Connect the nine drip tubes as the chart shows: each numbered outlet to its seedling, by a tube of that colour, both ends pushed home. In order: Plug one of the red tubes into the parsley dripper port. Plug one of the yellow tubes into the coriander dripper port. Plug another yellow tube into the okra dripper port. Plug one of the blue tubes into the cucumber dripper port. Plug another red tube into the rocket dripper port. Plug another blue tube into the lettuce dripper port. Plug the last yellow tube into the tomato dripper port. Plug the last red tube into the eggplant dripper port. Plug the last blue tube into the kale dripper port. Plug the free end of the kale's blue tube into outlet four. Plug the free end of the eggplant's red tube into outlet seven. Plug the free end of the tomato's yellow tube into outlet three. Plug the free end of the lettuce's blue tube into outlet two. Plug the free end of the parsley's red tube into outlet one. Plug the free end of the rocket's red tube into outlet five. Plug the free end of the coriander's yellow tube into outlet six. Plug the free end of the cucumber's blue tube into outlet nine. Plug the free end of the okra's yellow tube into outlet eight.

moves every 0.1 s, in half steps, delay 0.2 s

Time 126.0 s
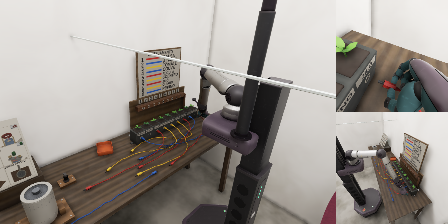C526 R575706647474592528573500568002t518535606i519558607m506545563r490542556l478541551e560585565

R483494508493502491500e510496503
R490498505491504491500e546490518
R489498507491504493500e552492519
R485496513493504495500e540502514
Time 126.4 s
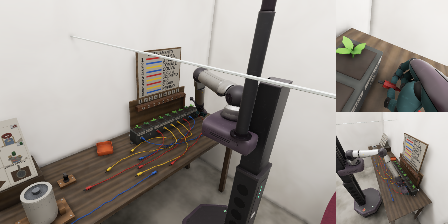C526 R572705650479595524575499567002t518535606i519558607m506545563r490542556l478541551e557586564

R485496511496502496500
R489498509
R493498507
hold
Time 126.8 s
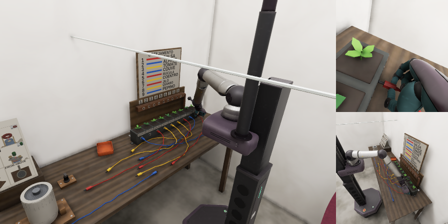C526 R570705652483596521576499565002t518535606i519558607m506545563r490542556l478541551e562587566

hold
hold
R492496503
R487496507
